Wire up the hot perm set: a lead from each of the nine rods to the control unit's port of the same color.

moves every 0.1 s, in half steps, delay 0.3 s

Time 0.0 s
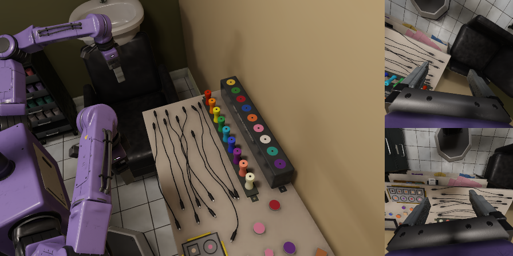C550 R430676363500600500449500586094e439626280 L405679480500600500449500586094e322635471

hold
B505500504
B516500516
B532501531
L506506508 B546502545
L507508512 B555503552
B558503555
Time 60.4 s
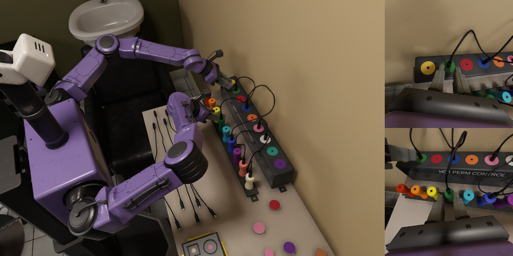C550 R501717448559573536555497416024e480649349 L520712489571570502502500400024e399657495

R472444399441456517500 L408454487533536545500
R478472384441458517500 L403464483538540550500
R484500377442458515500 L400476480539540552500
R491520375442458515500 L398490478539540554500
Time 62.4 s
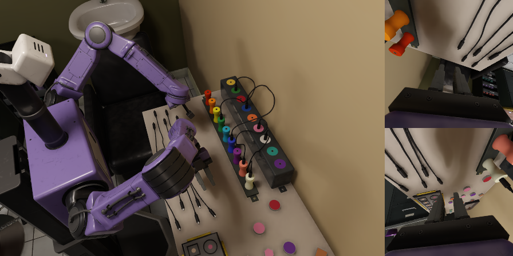C550 R493726365535576445589492546024e475630332 L460727475485577562405507468024e412632468

R499552481 L495544496
R500530492 L496526499
L498512499
hold
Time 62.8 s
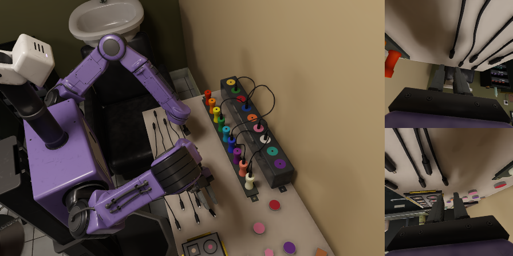C550 R493738357537571440585500552024e477635335 L458738474483571569403500476024e418638465

hold
hold
R498510499500496500500 L500510500
R498520499500494500500 L500520500500498500500
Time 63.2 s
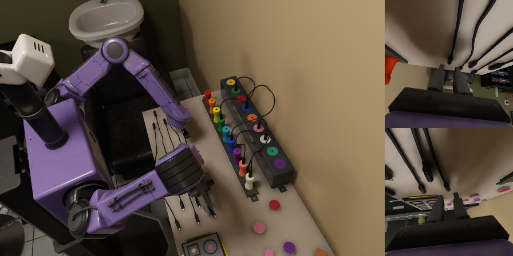C550 R493741356538570440585500553024e479638336 L458742474483570569403500477024e419640465

R498528499 L500526500
R500530500 L500528500
R500528500 L500524500
R500522500 L500520500
L500514500
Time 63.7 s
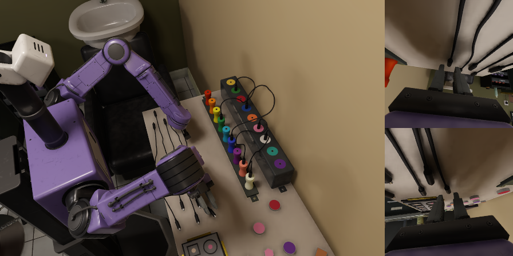C550 R493744356539570441584500555024e479639337 L458744474483570569403500476024e420642465

hold
L500502500
hold
hold
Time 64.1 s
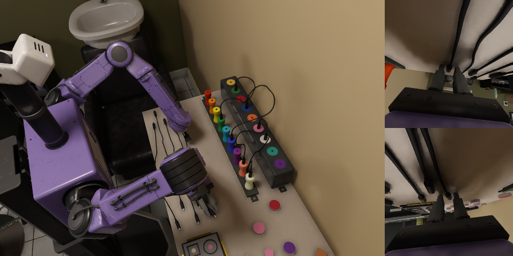C550 R493748356539570441584500555024e480642338 L458747474483570569403500476024e422644465

R500500500499500502476 L500502500498500499476
hold
hold
R500500500500500500500 L500502500500500500500
hold
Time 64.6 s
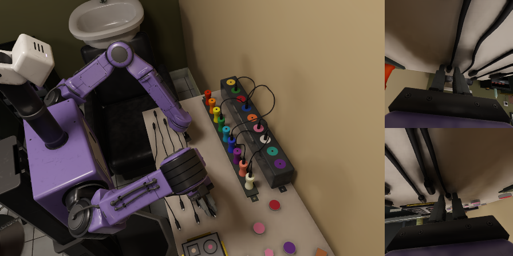C550 R493748356539571441584500555012e480642338 L458748474483570569403500476012e422645465

hold
R501470504502500499500 L502478501498500499500
R501438513507504498500 L504452501495496495500
R502402532522514496500 L510422503486486484500
R503384551537526494500 L515406504477476471500
R504378574550536491500 L525398507470468460500
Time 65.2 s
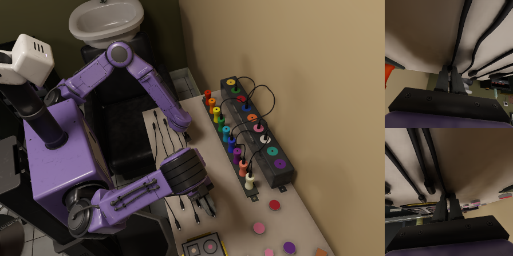C550 R493747356539571441584500555011e480641338 L458747474483571569403500476011e421644465

R510384592559542489500 L536398512465464453500
R513394610563544489500 L547402517462460450500
R516402621563546489500 L554406521460460449500
R518412630565546489500 L563410526460458449500
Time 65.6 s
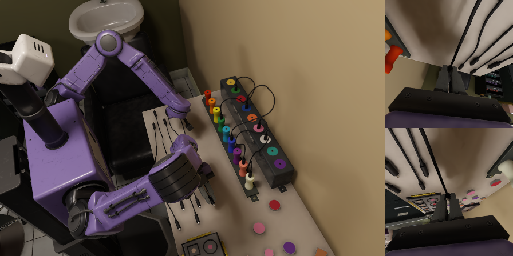C550 R494731362535579449589489545011e476632328 L460734474486579560406509466011e412636472

R518420638565546489500 L569414529461460448500
R519430642566546487500 L576420534461460448500
R521436649566544487500 L583424538461460448500
R520444651566544487500 L588432541461460448500
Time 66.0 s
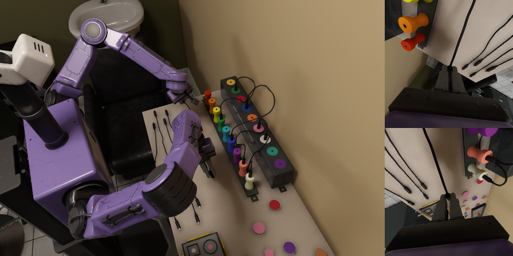C550 R496714383530591473595472511011e475631321 L469718478500593538423524441011e396633485

R523452656568544488500 L593438545461460448500
R523460658568546488500 L597444548461460448500
R522466660568544488500 L600452551461458448500
R521474662568544488500 L603462554461458448500
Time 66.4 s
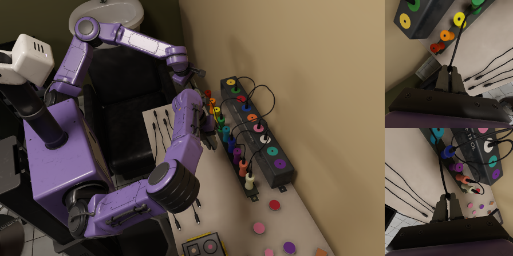C550 R499705403532595495593467481011e476632324 L480707482518596522443528423011e391636490

R521482662568544488500 L607472557461460448500
R521496662568544488500 L609488557461460448500
R520510659566544487500 L607504555463460448500
R513538653557536489500 L602530551467466454500
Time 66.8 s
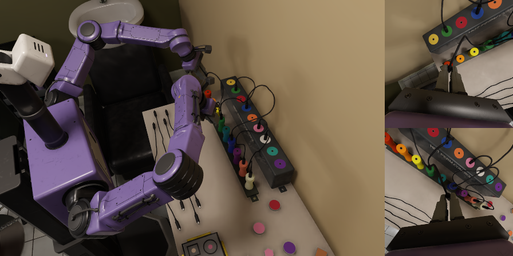C550 R502698427540590519582474449011e478636334 L496699490541591508470522407010e390643494

R506566641544528491500 L592556544475474464500
R497592607529518493500 L570576532484484477500
R490606572 L548586520
R486602536 L529578508
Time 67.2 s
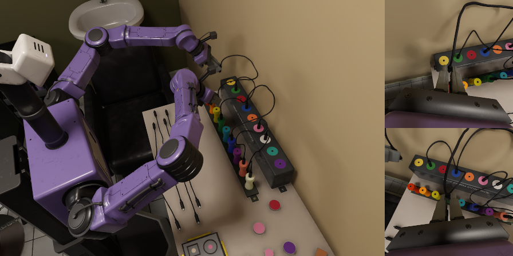C550 R506699452552577537565492425011e478643349 L512698499563578502494507400010e394652496

R484586514 L517564499
R487558503 L507542496
R492534500 L503526497
hold
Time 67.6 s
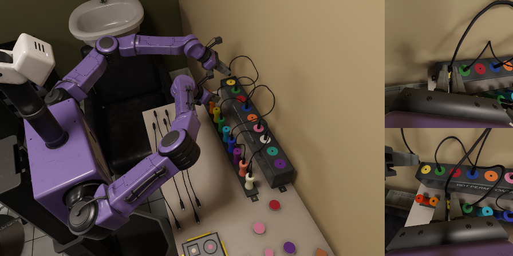C550 R505713466557571541559500419011e476653361 L522710504570571501502500400010e400661496

hold
hold
L501500498
hold
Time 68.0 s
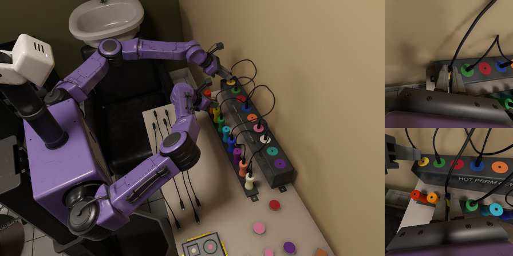C550 R504721466557571542559500419011e476657363 L523716504571571501502500400010e401664495

hold
R500506500
R500512500 L500504500
R500522500499500502500 L502514501
R502532501 L504526501499500502500
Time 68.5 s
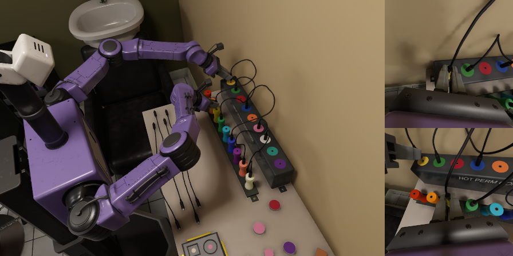C550 R504721466557571542559500419011e476657363 L523716503570571501502500400010e401664495

R503542503496500505500 L505540505500500506500
R507550506494500507500 L506552508499500510500
R509560507493498510500 L507566510499500512500
R510566509490498512500 L509574513498500514500
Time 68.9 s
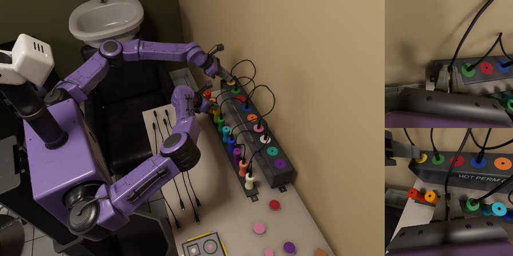C550 R504724466557571541559500419011e476659364 L523717504571571501502500400010e402665495

R510566509 L509572513
R512562510490500512500 L509572513
hold
R510554509 L509560513
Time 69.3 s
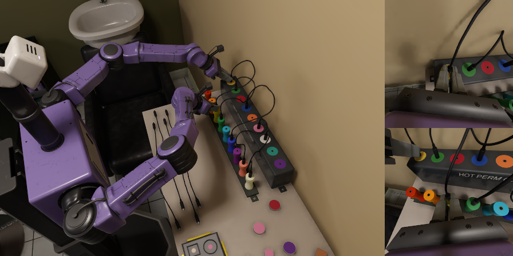C550 R504726466556571542559500420011e475662365 L523719503570571501502500400010e405668493

R509542507493500509500 L507546510499498510500
R505526504496500505500 L505528505498498506500
R501510502498500501500 L501512502499500504500
R500496500500500500500 L500498500500500500500
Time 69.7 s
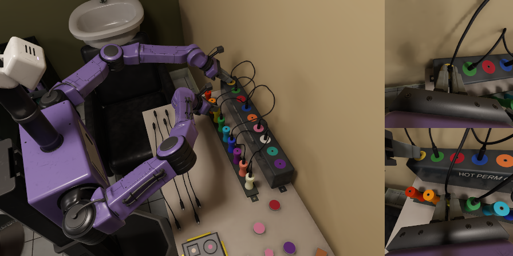C550 R504726466557571542559500419011e475662365 L523720503570571501502500400011e405668493

R498494499 L501494498
hold
hold
L500494500501500498500
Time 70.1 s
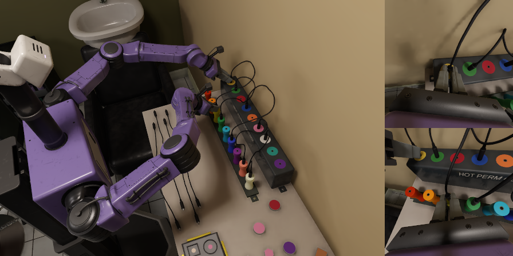C550 R504726466557571542559500419011e476660364 L523720503571571501502500400011e402666495

R498492499501500498500
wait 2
R498496499501500498510 L498496499501500498514
L500498500
L500496500
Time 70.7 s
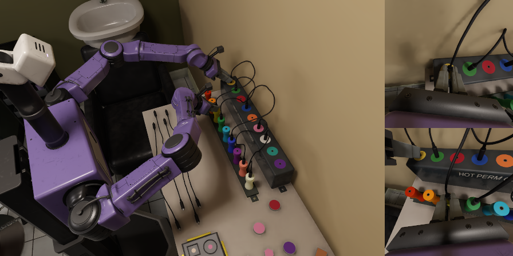C550 R504726466557571542559500419011e476660363 L523720503570571501502500400011e402665495

R497500497 L496498499
R483480487 L482482499e481478509
R464456473499498502500 L461462499
R443422457488492505500 L436436499
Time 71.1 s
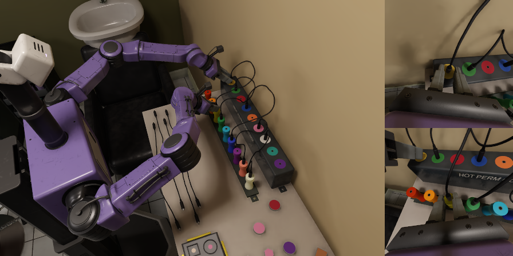C550 R503725466557570542559500419021e476659364 L523719503571571502502500400025e402665495

R432400446475486508500 L416418495501500502500
R435388436459476512500 L405412497506506508500
R441388428446468516500 L402416495514514518500
R452408412440464521500 L398432492522524533500
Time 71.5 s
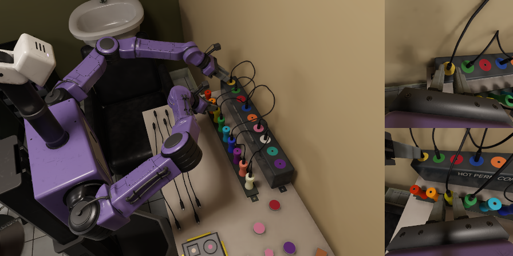C550 R499720463556571542560499420021e477654360 L519715503571570502502500400025e397661497

R459434395438462522500 L394450485531534544500
R463468378440462523500 L389468480537540554500
R471496367440464521500 L386482477540542557500
R475520364440464521500 L385498474542542559500
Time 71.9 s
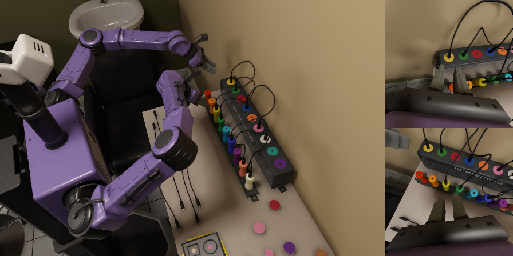C550 R490703452546583530571485431021e475641354 L504701503566575502496506400025e384653501

R479534366440464521500 L385516472542542559500
R483544367440464521500 L390532469542542559500
R485550367440466521500 L395546469542542559500
R487554368441466519500 L402556471542542559500
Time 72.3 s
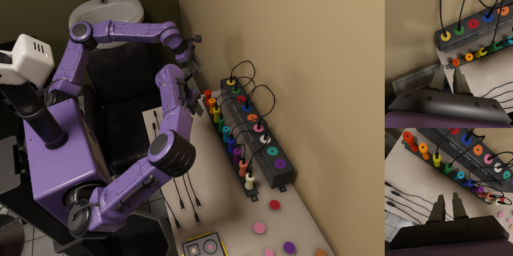C550 R485700433533594510585475453021e474635345 L486697500544589508472522407025e379644499

R488556370441464519500 L409564470542542559500
R490558373441464519500 L414570472542542559500
R491560375440464521500 L418574473542542557500
R493564378440466521500 L424576475542542557500
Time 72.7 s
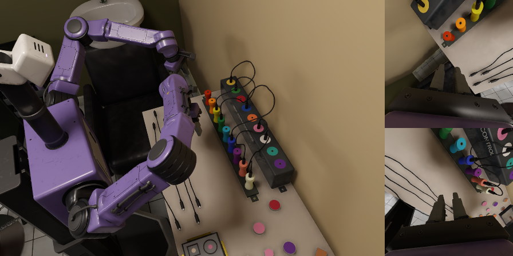C550 R483707413524596485594473478021e475633340 L470703495519596522444528422025e378637496

R494566380441466519500 L430578474542542557500
R495568382441466519500 L436580476540542557500
R494572386443466517500 L444584478539542554500
R495582397452472516500 L451590482533534545500
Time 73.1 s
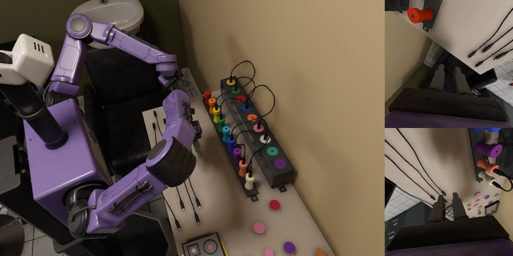C550 R482716393520590460598480505021e474632339 L457715490496591541421523443025e385632490

R496588410464480511500 L461594485526526534500
R498586433479488507500 L472588488515516521500
R498578456 L484574491
R498556479 L491550493
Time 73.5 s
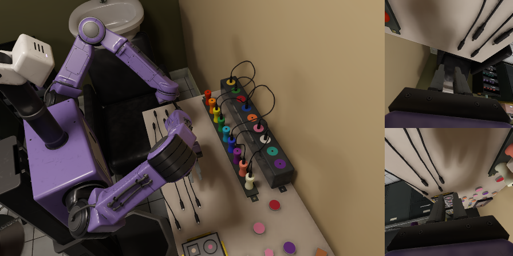C550 R481727376521576439596494526021e475634343 L448728487483577562406507466025e400631480

R496532491 L495528496
R499514498 L498512499
R501504498500500500500
R500502500 L500502500
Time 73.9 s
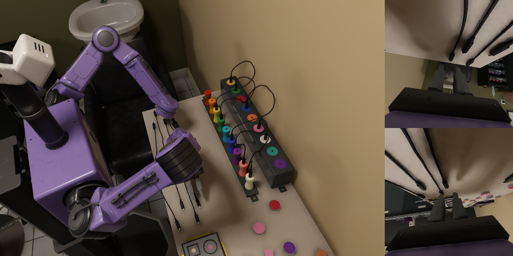C550 R481740367522571433595500532021e478641345 L445740485481570568404500473025e409638477

hold
R500500500
hold
R500500500 L500502500
R498510499500496500500 L500510500
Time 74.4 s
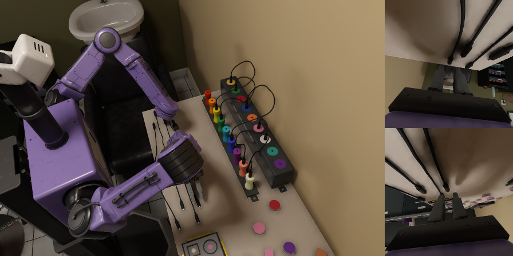C550 R481742367522571433595500532021e479642346 L444742485481571568404500473025e410639477

R497518497500492500500 L499518502
R497528497500492500500 L499526502
R499530498 L499526502
R498528499 L500524500
R500522500 L500520500
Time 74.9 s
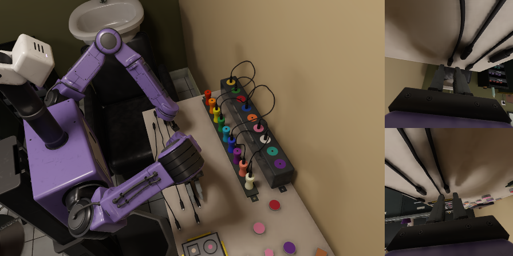C550 R480743366524571433594500534021e479643346 L444743485481571568404500473025e410640477

hold
L498508499
hold
hold
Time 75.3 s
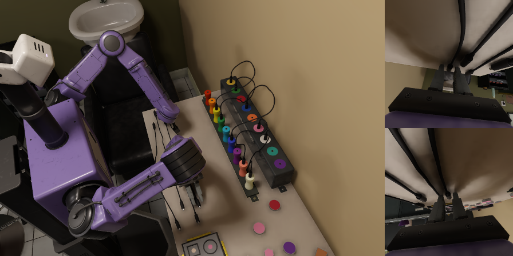C550 R480747366525570434594500535021e479646348 L444747485481571568404500473025e412643477

hold
R500504500500500500479 L500502500500500500476
hold
L502502501
hold
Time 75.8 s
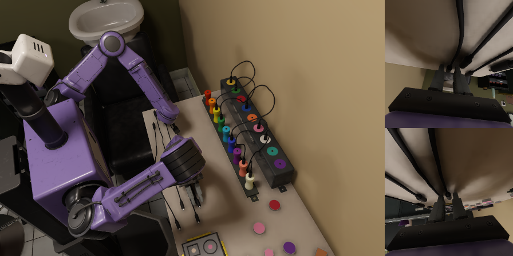C550 R480747366525570433594500535021e479646348 L444748485481571568404500473024e412643477

hold
hold
R503476503502500501500 L502482501498500499500
R506444510506502500500 L504460501495498495500
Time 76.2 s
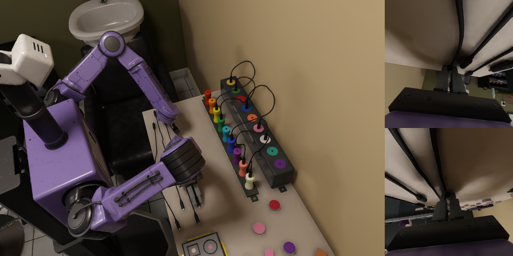C550 R480747366525570433594500535011e479646348 L444748485481570568404500473011e412643477

R511406528519510497500 L508432500488488484500
R516384546535518493500 L513414497479478471500
R525378567548524493500 L519406497470468460500
R536382587557528491500 L530404498465464453500
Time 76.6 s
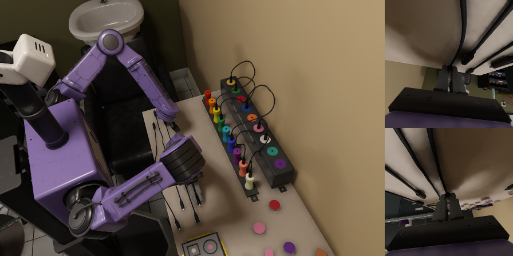C550 R481743367525572435594499535011e479644347 L445745486481572567404501473011e411641478

R546392604561530490500 L539406502462460450500
R551400616563532489500 L546408505461460448500
R555410623565532489500 L554410507461460448500
R559418631565532489500 L562412509461460448500
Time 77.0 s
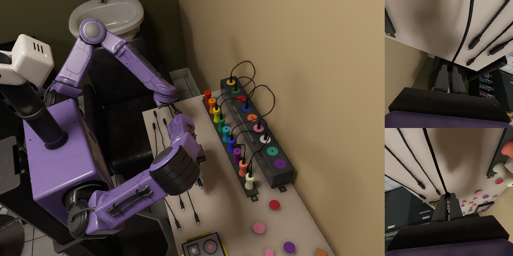C550 R486723380520587455597487519011e476633332 L449728485490586550413517453011e392634488

R562428636565532491500 L570414511461460448500
R567436641565532489500 L575420513461458448500
R570444644565532489500 L583424517461458446500
R571450646565532489500 L588430518461460446500
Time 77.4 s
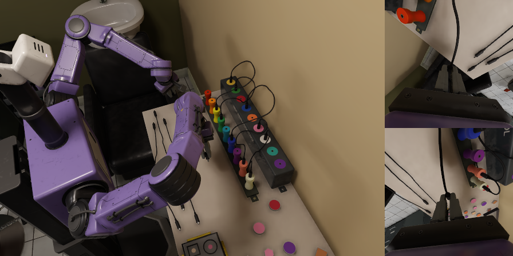C550 R493711397520596480598480498011e477633328 L456716486504594532430526434011e381635493

R571458648565532489500 L595438522461460446500
R572464651565532489500 L601446524459460445500
R574472651565532489500 L605462527459460445500
R576480652565532489500 L608478528459460445500
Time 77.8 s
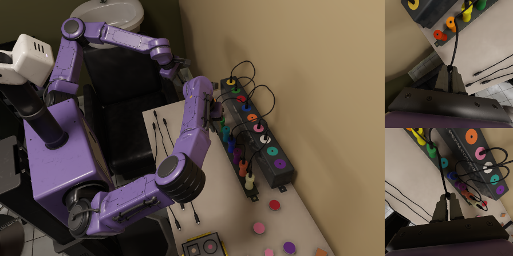C550 R504702419524597509594479474011e479637331 L469704488527595516454527415011e374640498

R576490654566532487500 L602506528461460446500
R576502652565530489500 L591534525463460448500
R573522647555524490500 L566564518469468456500
R568544637540518492500 L541586509476476466500
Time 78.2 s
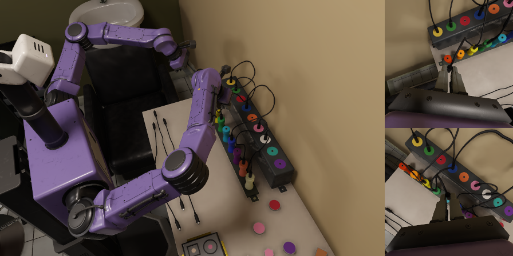C550 R515697443533587536587487452011e481644339 L486698493551586504481516403011e374646501

R554570611524510494500 L518592503
R540586582 L502590499
R523588550 L495574496
R513576528 L493558494
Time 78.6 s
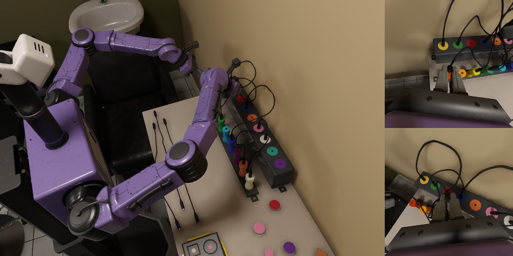C550 R527700465542574553579499439011e480655353 L496708496569573502501502400011e376654504

R504554514 L493538494
R500534506 L495522496500500500500
hold
hold
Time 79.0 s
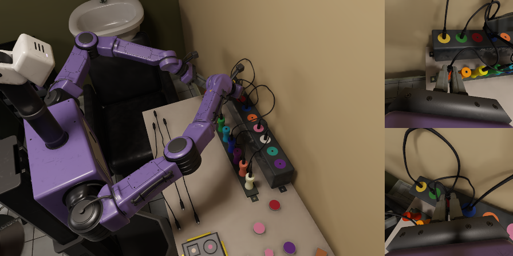C550 R531713474544571555578501438011e476667366 L496720496570571502502500400011e376659505

hold
hold
hold
R499504498 L501502498
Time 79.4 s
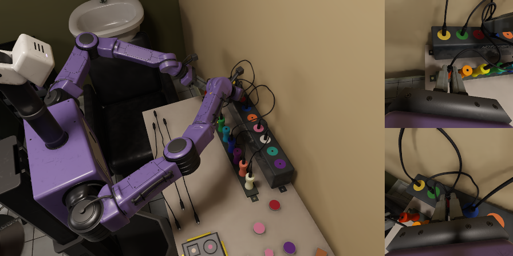C550 R531715474544571555578500438011e476668366 L495721495571571502502500400011e376660505

R497508495 L501504498
R500510494 L501508498
R499512496 L500510500
R502518499 L500518500
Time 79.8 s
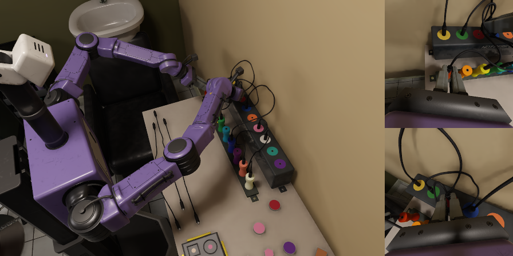C550 R531716474544571555578500438011e476669366 L495721495571571502502500400011e376660505

R502528501498500501500 L501526502499500502500
R505540504495500505500 L505540505498500506500
R507550504492500506500 L506552510499500510500
R510564507491500510500 L507566512498500514500
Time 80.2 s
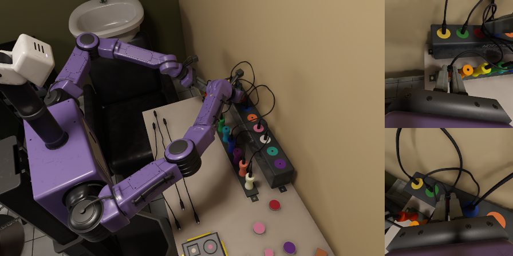C550 R531718473544571555578500438011e476669365 L495723495571571502502500400011e377660505

R513572506489502509500 L509570513498500514500
R513570506489502509500 L508570515498498516500
L508568515
R513560506
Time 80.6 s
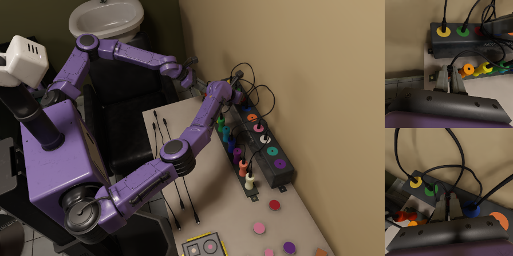C550 R531720474543571555579500438011e474672369 L495724495571571501501501400011e379661505

R513558506 L509560513
R510544503492502508500 L507546510497498512500
R506528502495502505500 L505532505498498508500
R502510499499500502500 L501514502499498504500
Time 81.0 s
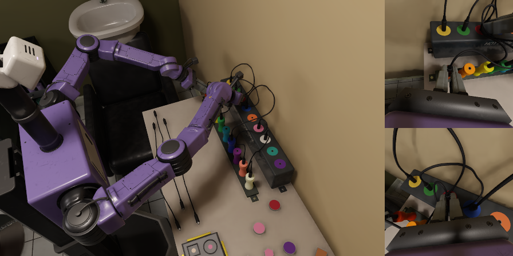C550 R531721474544571555578500438011e472674371 L495725495571571502501501400011e380662504

R501496498502500501500 L501500498500498500500
R499494496 L501498498
hold
hold
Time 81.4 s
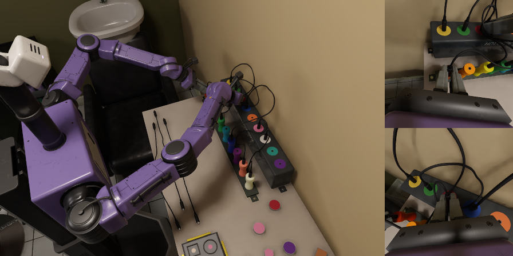C550 R531721474544571555578500438011e475672368 L495725495571571502502501400011e378662505

L501498498500500500500
hold
hold
hold
R499496498501500498513 L501500498500500500513
